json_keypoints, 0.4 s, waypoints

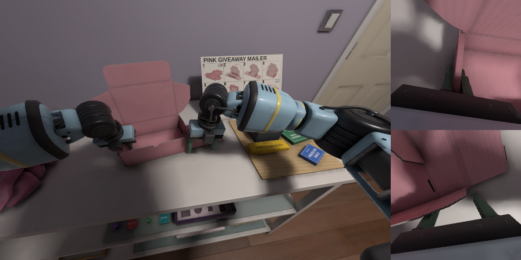R 561 -90 25, 10 12 -99, 0 -99 -12, 78. L 623 194 19, 44 5 -90, 7 -100 -2, 13. Base. Head -9 40. Camera 232 -14 393, 76 -12 -64, -16 -99 0
{"right": {"points": [549.2, -104.8, 143.5, 560.8, -41.4, 31.0, 560.6, -138.4, 18.9]}, "left": {"points": [570.3, 188.7, 127.0, 624.0, 178.0, 18.9, 621.8, 210.8, 19.6]}, "base": [0.0, 0.0, 0.000], "head": [-0.162, 0.700]}

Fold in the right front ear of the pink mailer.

{"right": {"points": [581.9, -43.5, 139.6, 585.9, 15.2, 26.5, 585.2, -70.0, 15.0]}, "left": {"points": [566.9, 187.7, 110.3, 623.4, 168.9, 4.6, 623.4, 204.2, 4.2]}, "base": [0.0, -0.2, -0.001], "head": [-0.159, 0.699]}
